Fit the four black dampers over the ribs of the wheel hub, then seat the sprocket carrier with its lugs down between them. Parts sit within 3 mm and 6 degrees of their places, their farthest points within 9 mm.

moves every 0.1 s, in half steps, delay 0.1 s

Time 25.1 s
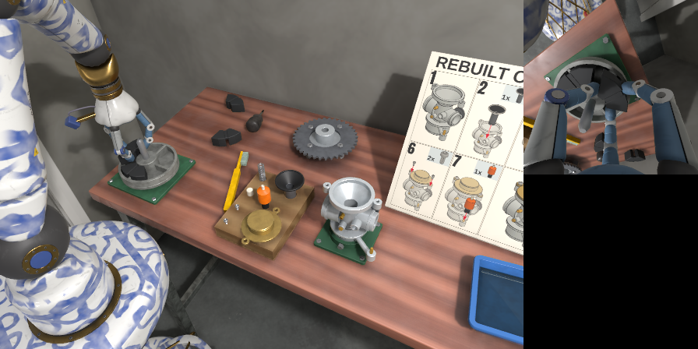C544 R413642428500600500501500600036t500474646i523513646m478512645e420530363

hold
R500508500
R497512497m520491491
R499510498500500500500
R499506498
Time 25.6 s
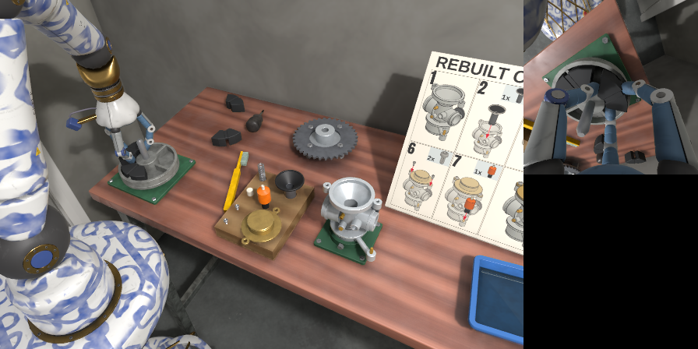C544 R412643427500600500501500600035t500474646i523513646m478512645e421530364

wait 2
R500504500t500508497i489494495m510495496
R500502500t500499500i500499500m500499500
Ri501500500m499500500
Rt500499500i501501500m499501500
R500500500t500498500i501501500m499501500
R500498500i501501500m499501500
R498490501t500497500i501501500m499501500
R497480500
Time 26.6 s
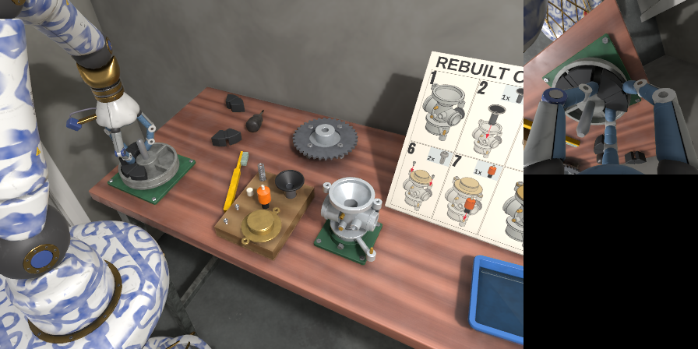C544 R412643427500600500501500600042t500471646i526514646m475514646e420530363

R493476503
R488478507
R483490511m499500500
R482500512i501501500m499501500
R488510510t500499501m498501501
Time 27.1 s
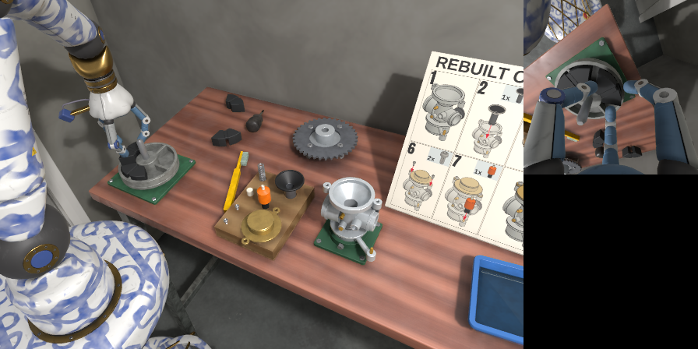C544 R409638429500600500501500600044t500470646i526515646m474515646e419530363

R495516504
R499518498
R499524498t500499501m498501501
R500526500m498502501
R500526500t500498501
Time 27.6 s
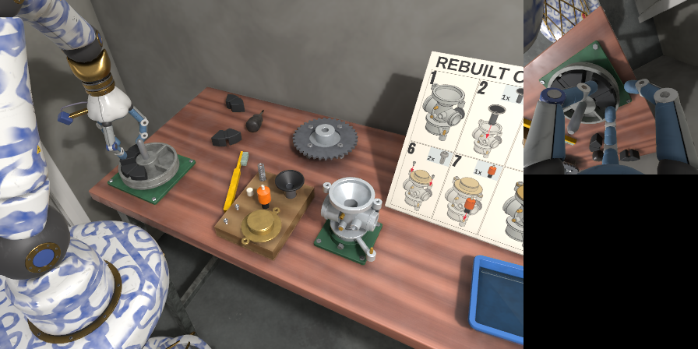C544 R408641430500600500501500600046t500469646i527516646m473515646e420530366

R500524500
R500528500
Rt500497502m498503503
Rt500500501i497499500m500500502
Rt500504500i493496498m505497500
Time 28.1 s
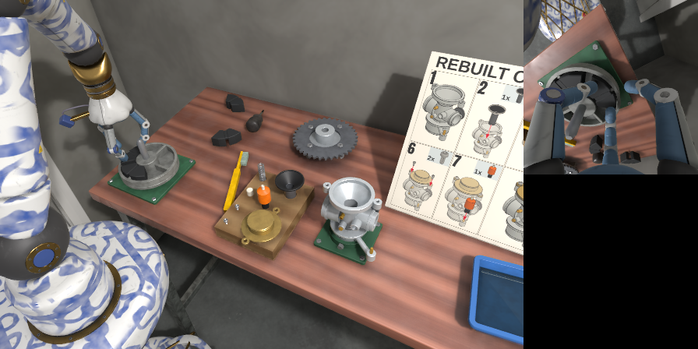C544 R408643430501600499501501600045t500470645i527516646m473515645e420531367

Rt500505499i492495497m506497499
Ri495497498
R498516501t500503500m505497500
R500500503i501500501m502498501
R500474503507500502500t500500501i503502501m499500502
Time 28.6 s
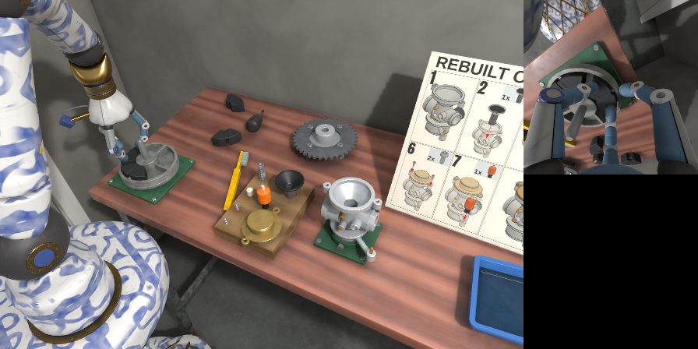C544 R408643430500600499501501600036t500471645i520512644m478513644e420531367

R503446503514500502500t500496501i507504502m494503502
R511418507527498499500t500492501i510506502m492505502
R521406516539496497500t500498501i504502501m497502501
R540416534541496493500i501501501m500500501
R560436552538496490500
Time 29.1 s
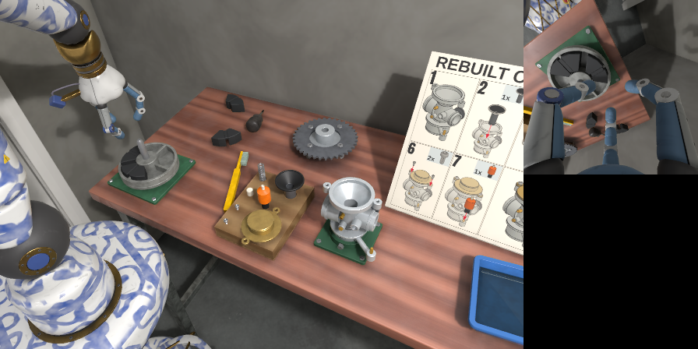C544 R413622435503597526498474597048t500468646i528516646m472516646e404525347

R578466568533496486500
R586488577530496483500
R589502582525496483500
R589504582520498484500
R589508582513498484500
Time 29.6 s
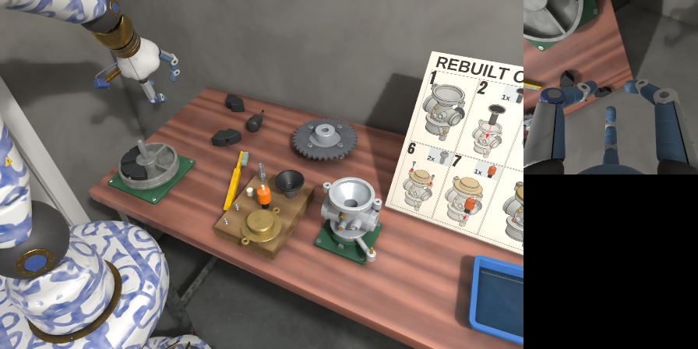C544 R437617456514586549490452587046t500469646i527516647m473516647e415527354

R589516585506498485500
R588530583497498490500
R584542579489498493500
R571560569479496499500
R554574554470496504500
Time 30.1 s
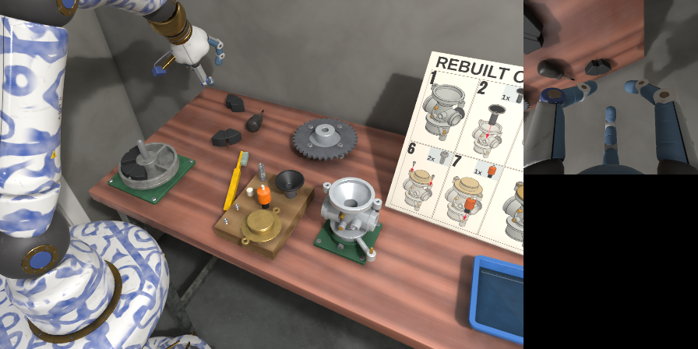C544 R458624476519587546484457589046t500469646i527516647m473516647e431536371

R533566535465496508500
R514548517466496509500
R504530505473498509500
R501520502479500506500
R501518502488500504500
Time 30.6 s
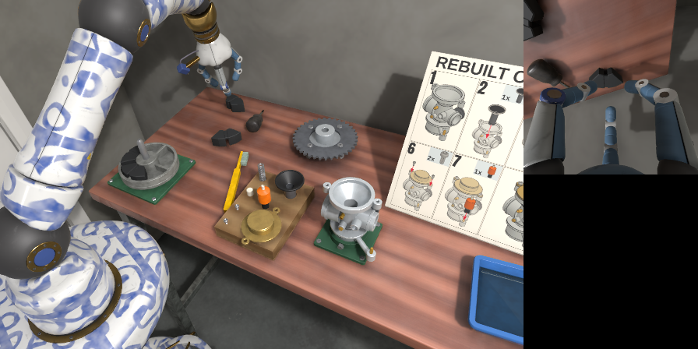C544 R464638481510598517484484597046t500469646i527516647m473516647e443557393

R500518503494500502500
R500512500
R500506500
hold
hold
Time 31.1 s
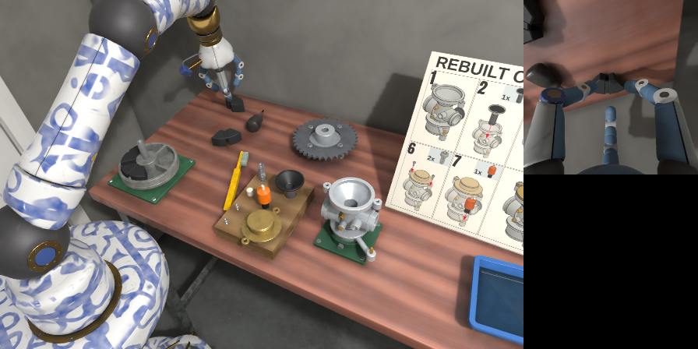C544 R464641482509599515484487598046t500469646i527516647m473516647e444560395

hold
R507504502497500503500
R514512504491502505500
R515524509483502511500
R511530507479500512500
R507536502483500508500
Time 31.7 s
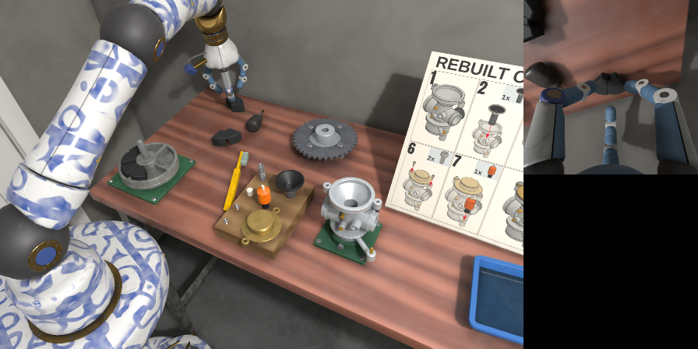C544 R467645483503600506485495599046t500469646i527516647m473516647e445571403

R503534500493500503500
R500526500498500501500
R500516500t500502500i498498500m503498500
R500508500t500504500i496497500m504497500
Rt500504500i496497500m504497500
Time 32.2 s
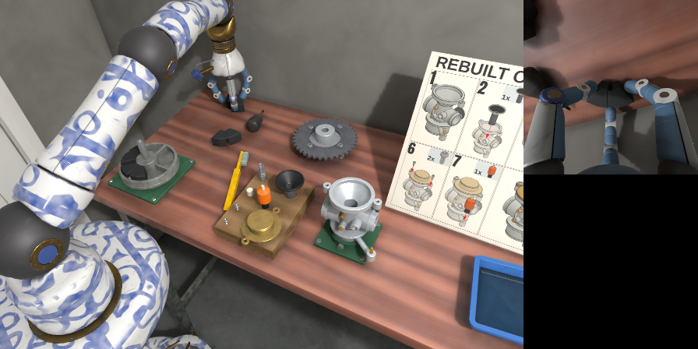C544 R467652483500600500485500599044t500470646i526515647m474515647e446577405

Rt500499500i495498500m505497500
Rt500503499i496498498m504498498
Rt500510497i488493495m512493495
Rt500517494i480489490m520489490
Rt500518493i478488489m522488489
hold
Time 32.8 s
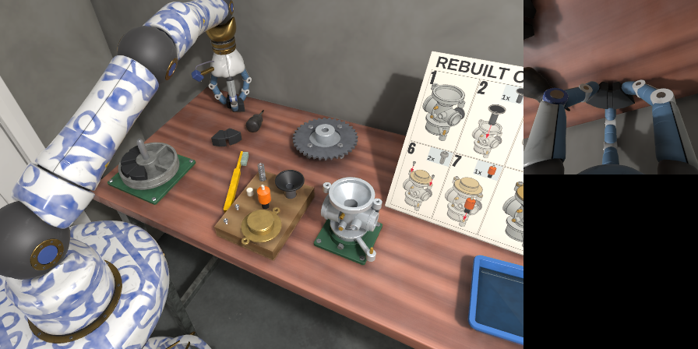C544 R467652483500600500485500599037t500473646i523513646m478513646e446577405

Ri480488490
R500490500
R499478498
R497458497504500499500
R498442494512498496500
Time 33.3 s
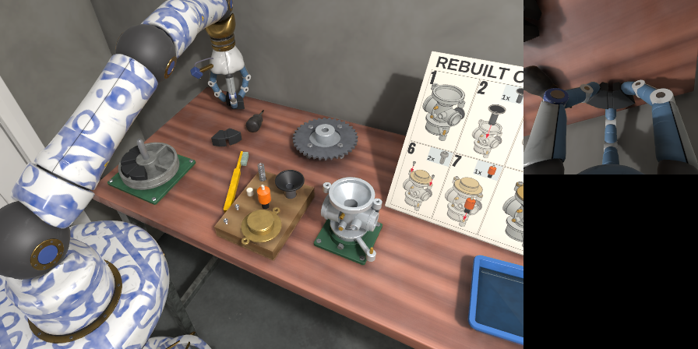C544 R467647483500600501485499599036t500473646i523513646m478513646e445574404

R489432483524496488500e502402429
R476430468537492483500
R456432443543488480500
R439440421540486483500
R427460407531486485500
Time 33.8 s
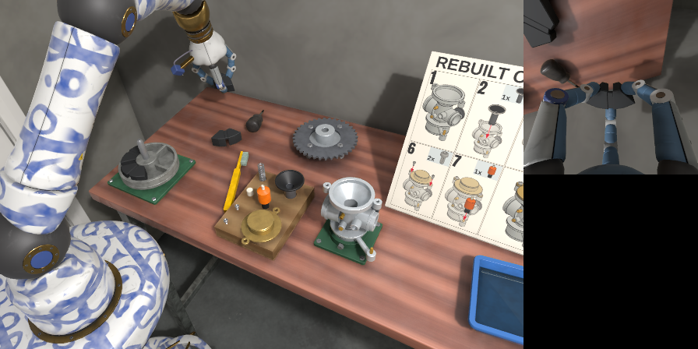C544 R459629472514593535474470592036t500473646i523513646m478513646e438541375

R424480402524486488500i479489490m520487489
R422494403512484493500
R423502405500484497500
R425512407485484504500
R427520412473484509500
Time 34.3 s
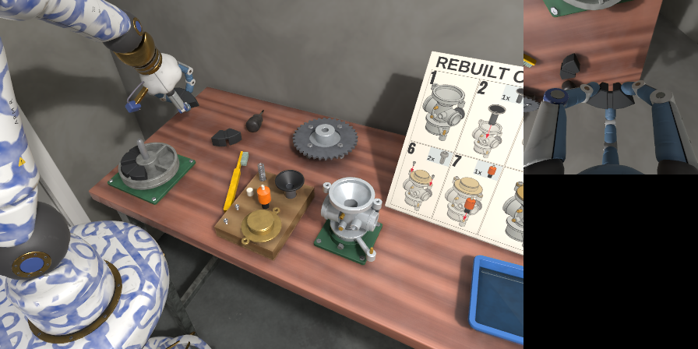C544 R438627446515588545460464584036t500473646i523513646m478512646e415526352

R438528429462482510500
R450534448453482512500
R471532470455486511500
R487526487462490510500
R495520497468494508500
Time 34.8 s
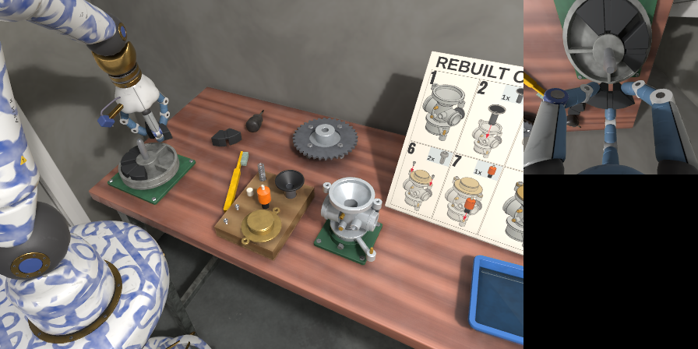C544 R426635433503599512451491586036t500473646i523513646m478512646e422528357

R497516500477498506500
R497516500487498503500
R499516498
R500510500
R500504500
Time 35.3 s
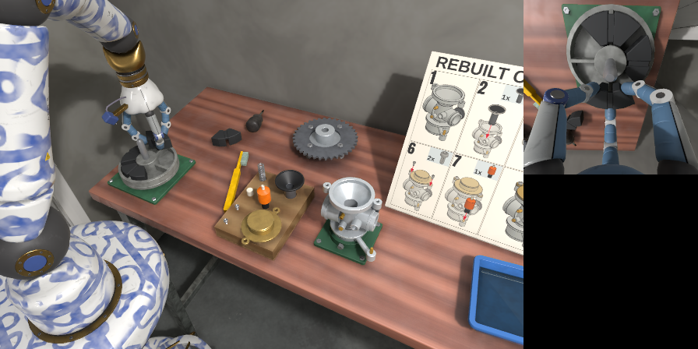C544 R426639432500600500449500586036t500473646i523513646m478512646e428532364

hold
R500500500
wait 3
R497504497500502500500
R494508492
R495510494i481488490
R497510497
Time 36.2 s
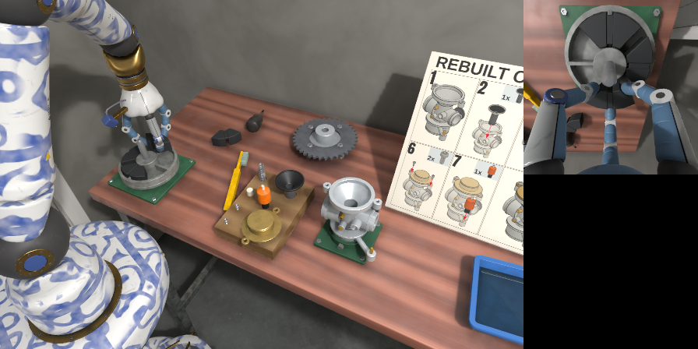C544 R425641431500600500450500587036t500473646i523513646m478512646e428532364

R502508499
R503506497
R505502496
R507502497
R507502497
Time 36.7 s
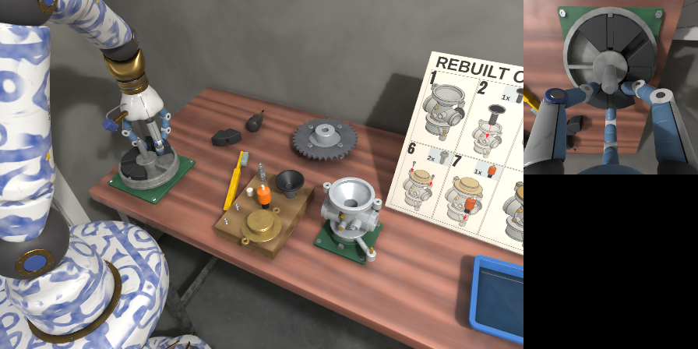C544 R426642431500600500450500587036t500473646i523513646m478512646e429532364

hold
R502508499
R498514501
R498510501
hold
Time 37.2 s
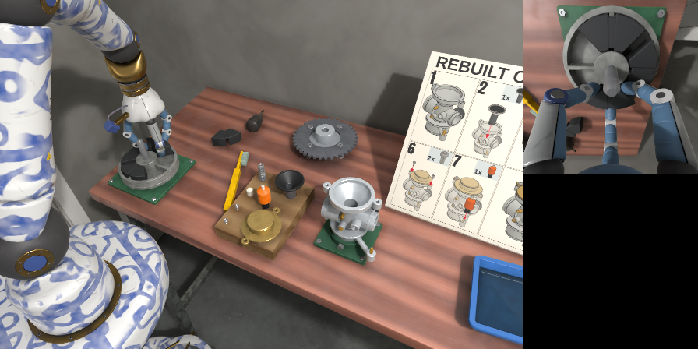C544 R426643431500600500450500587036t500473646i523513646m478513646e429533365

R500504500
hold
Rt500512496i485492494m515490493
Rt500504499i495497499m505496498
R500506500t500499500i501500500m499500500
R500504500t500499500i501501500m499501500
R500500500t500499500i502501500m499501500
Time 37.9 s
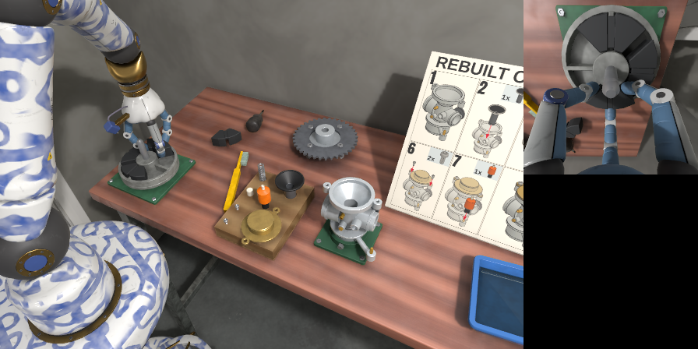C544 R426644431500600500450500587038t500471646i523513646m477513646e429533365

Rt500498500i503501501m499501500
R500498500i503501501m499501500
R500490500i503502500
R500480500t500500499i503502500
R501474504
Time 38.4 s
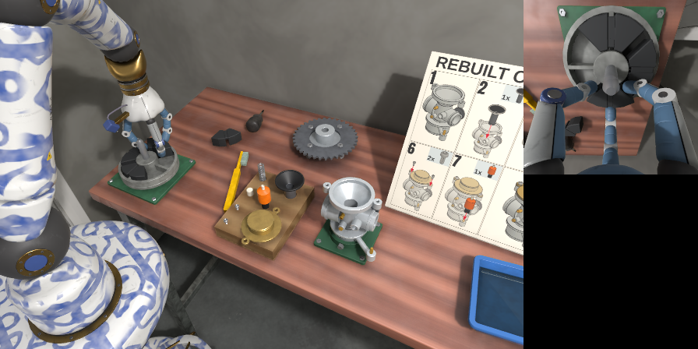C544 R426641431500600500450500587044t500469646i526515646m475514646e428532364

R506476511m498501500
R511488517t500499501e516508507
R515498521i500501501m498501500
R511508517
R503514507m499501500
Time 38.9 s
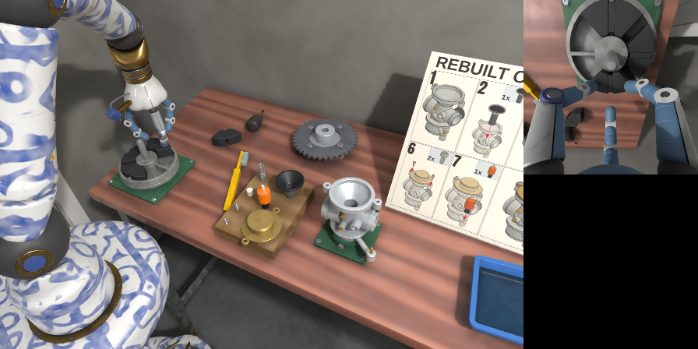C544 R428639435500600500450500587047t500468647i528516646m473515646e431534366

R501516502500500500500
R500522500
R500524500
R500524500
R502522499
